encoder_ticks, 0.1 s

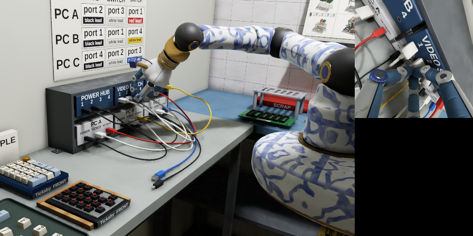R joints 53 85 94 119 -120 74 127, 616 40 124, 64 3 -76, 43 -84 33, 2, tips 0 -11 145, 5 2 144, -10 5 145. Torso joints 511. Base. Camera -35 862 383, 50 -82 -29, -84 -54 6
2657,3012,3121,3401,684,2887,3496,2,0,-11,145,5,2,144,-10,5,145,511,0,0,2048

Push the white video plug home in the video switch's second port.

2654,3011,3123,3399,685,2887,3496,0,0,-9,144,4,2,142,-6,4,143,511,0,0,2048
